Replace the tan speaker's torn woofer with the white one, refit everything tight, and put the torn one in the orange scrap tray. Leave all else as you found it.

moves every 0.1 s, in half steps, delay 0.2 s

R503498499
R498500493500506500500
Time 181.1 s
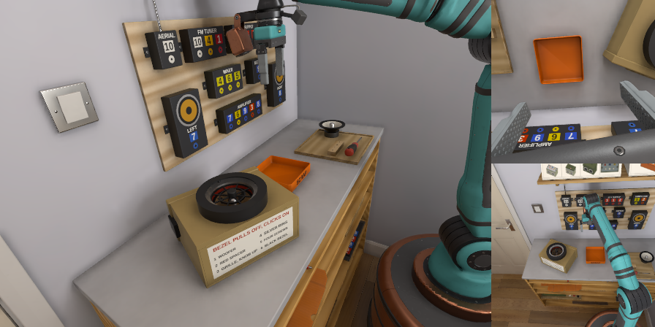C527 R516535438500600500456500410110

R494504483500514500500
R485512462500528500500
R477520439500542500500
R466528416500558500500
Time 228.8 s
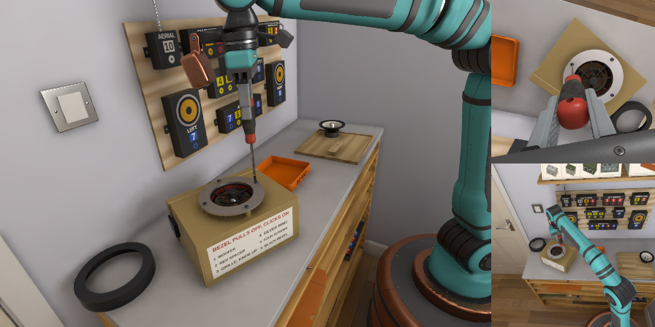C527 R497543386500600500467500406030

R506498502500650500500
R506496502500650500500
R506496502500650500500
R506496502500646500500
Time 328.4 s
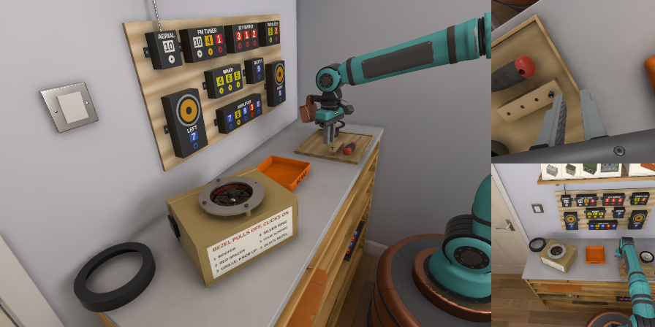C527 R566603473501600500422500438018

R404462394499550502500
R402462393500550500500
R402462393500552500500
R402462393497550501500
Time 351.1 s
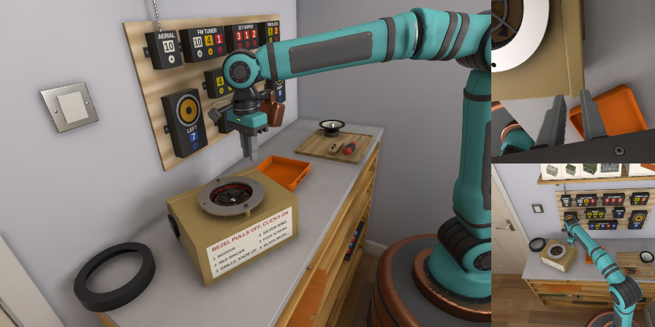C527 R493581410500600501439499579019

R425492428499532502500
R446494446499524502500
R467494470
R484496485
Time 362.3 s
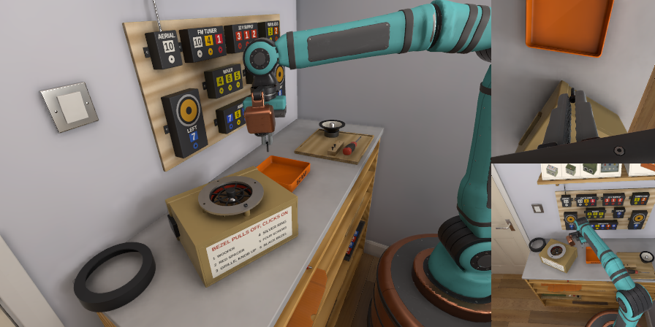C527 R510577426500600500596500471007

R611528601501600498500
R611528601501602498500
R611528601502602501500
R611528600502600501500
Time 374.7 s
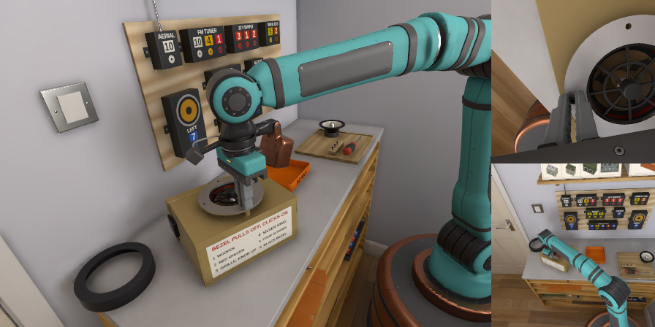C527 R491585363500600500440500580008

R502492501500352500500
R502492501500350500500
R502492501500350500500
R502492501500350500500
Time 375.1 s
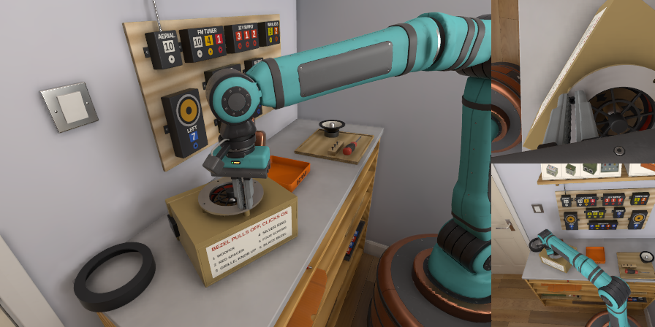C527 R491585363500600500401500515008

R502492501500350500500
R502492501500350500500
R504492501500350500500
R504492501500350500500
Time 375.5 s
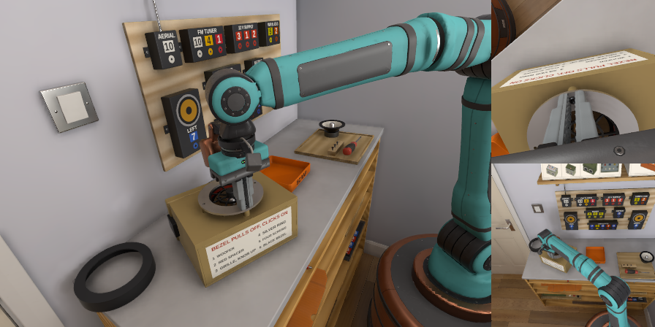C527 R491585363500600500422500437008

R504492501500348500500
R504492501500348500500
R504492501500348500500
R504492501500350500500
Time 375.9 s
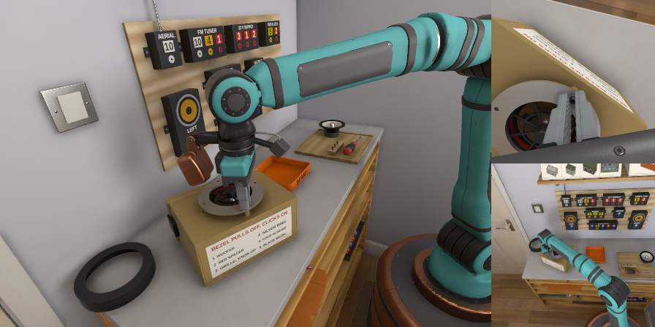C527 R491585363500600500494500400008

R504492501500350500500
R504492501500350500500
R504492501500350500500
R504492501500350500500
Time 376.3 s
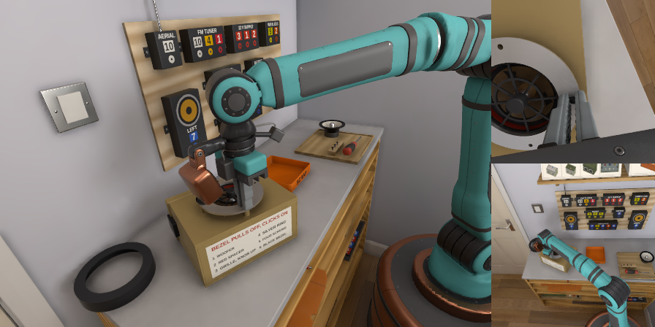C527 R491585363500600500569500428008

R504492501500350500500
R504492501500350500500
R504492501500350500500
R504492501500348500500
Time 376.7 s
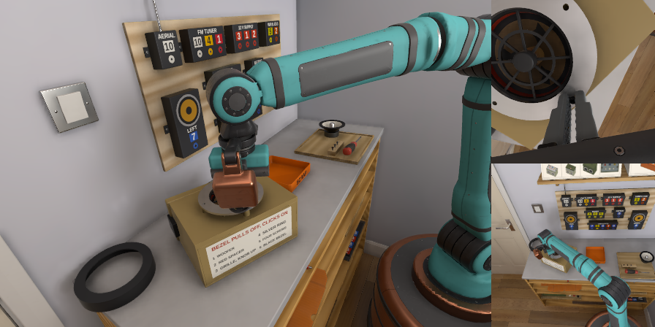C527 R491585363500600500600500502008

R502492501500348500500
R502492501500350500500
R502492501500352500500
R502492501500382500500
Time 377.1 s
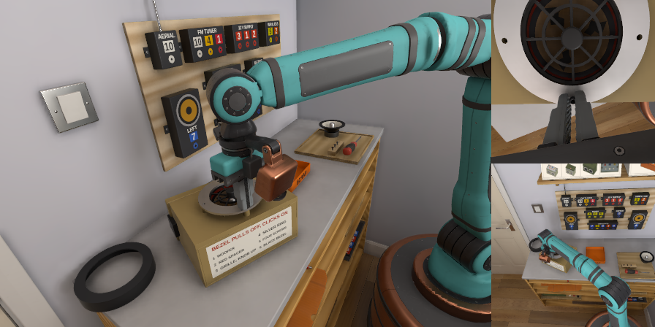C527 R491585363500600500566500575008

R502492501500426500500
hold
hold
hold
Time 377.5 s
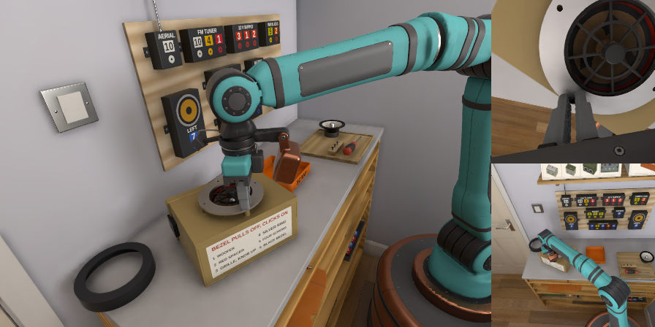C527 R491585363500600500510500599008

hold
R504486501
R504472501
R504458501
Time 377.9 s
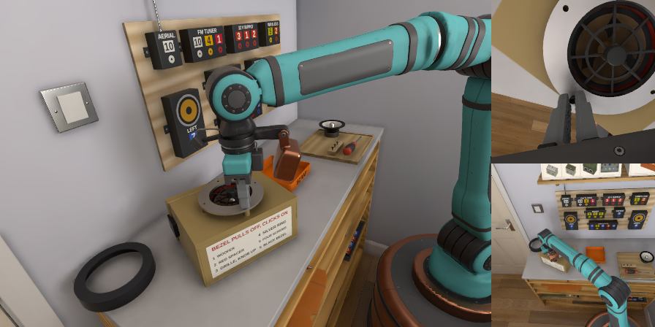C527 R491584363500600500509500600008

R504450501
R506450507500504500500
R512452513500512500500
R524462533500526500500
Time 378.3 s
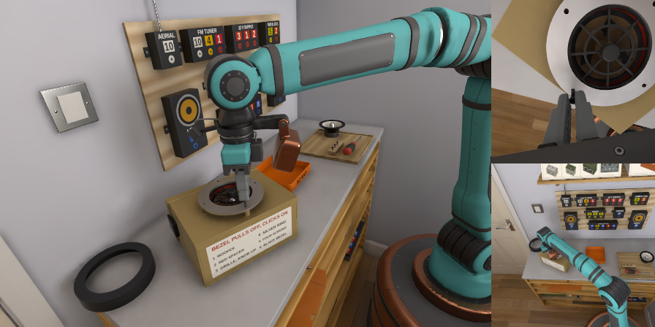C527 R491578363500600500509500600008

R539472554500544500500
R557484578500564500500
R570492596500580500500
R580500609500590500500
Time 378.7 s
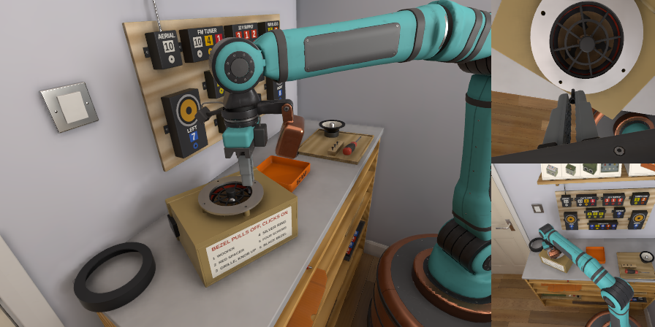C527 R496573370500600500529500596008

R584506615500594500500
R585514617500598500500
R584518619503598499500
R586522620503598499500
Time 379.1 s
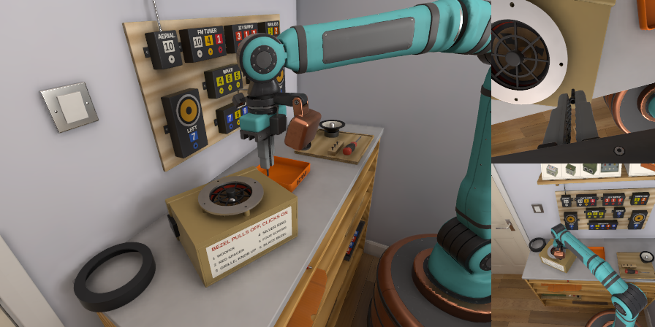C527 R507573385500600499567501574008

R586522620501598498500
R587522618500598500500
R585522617500598500500
R585522617502598501500
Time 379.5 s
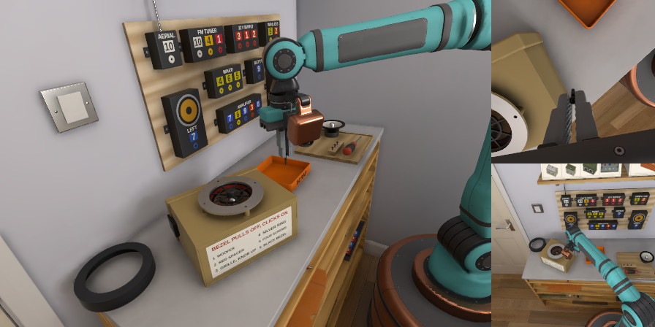C527 R522578407500600499598500522008

R585524617502598501500
R587522618503598499500
R585524617503598499500
R584524619501598498500
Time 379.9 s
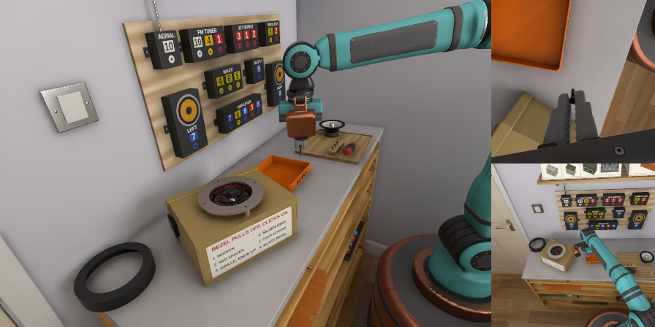C527 R533581423500600499597500475008

R584522619502598501500
R585522617502598501500
R585522617503598499500
R585522617503598499500
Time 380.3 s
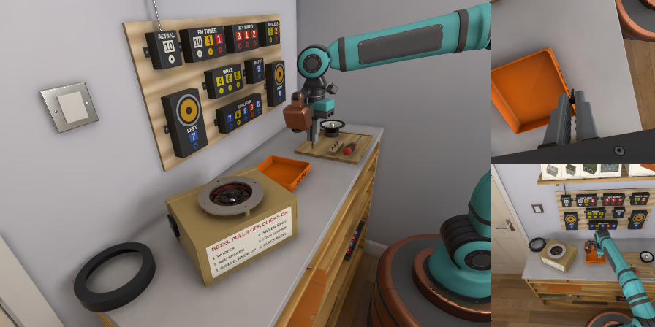C527 R546585442500600499570500428008

R584524619501598498500
R585524617503598499500
R585524617503598499500
R585524617503598499500
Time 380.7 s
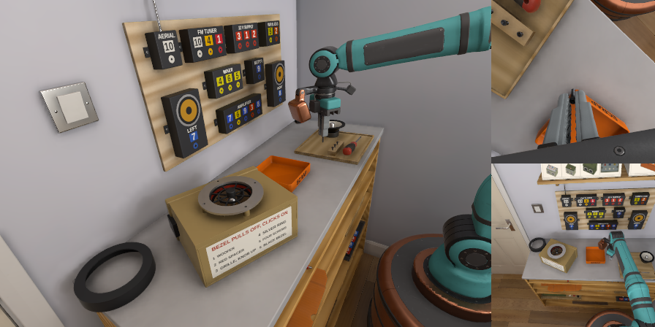C527 R559589461500600499522499403008

R584524619502598501500
R582522618502596501500
R581522616501594498500
R573526604501586498500
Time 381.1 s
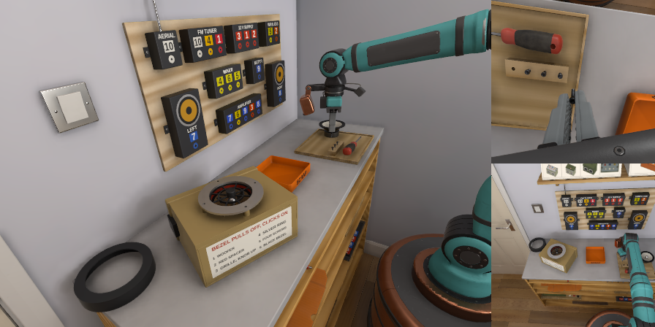C527 R574594482499600499462499407008

R564530589501572498500
R546534563503552499500
R530536540503532499500
R514528518
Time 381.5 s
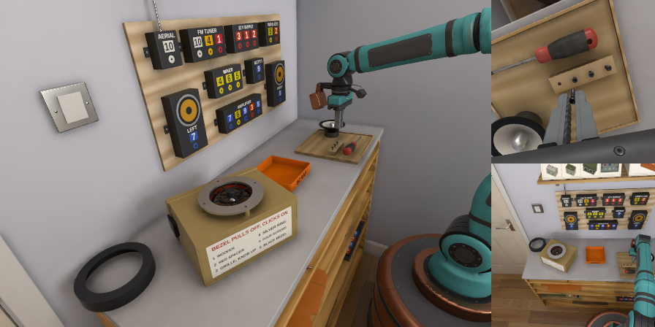C527 R583598495499600499430499429008

R506516507
hold
hold
hold
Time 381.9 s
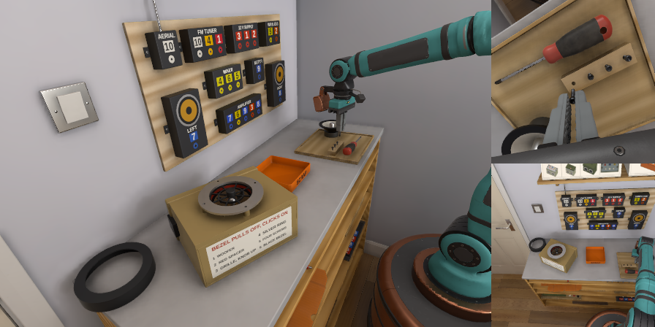C527 R586603499500600500423500436008

hold
hold
R499498497
R500498496
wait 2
R501498498
